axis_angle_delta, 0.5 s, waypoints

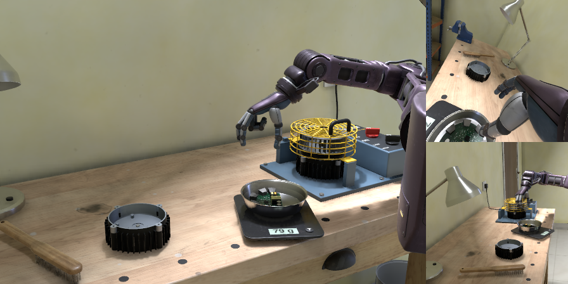R 402 -264 175, 2 25 -97, 97 23 8, 61, tips 13 2 105, 20 76 106, 5 76 105, -8 34 56, -18 33 49. Camera 211 835 549, 25 -91 -32, -97 -26 0

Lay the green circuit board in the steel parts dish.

done
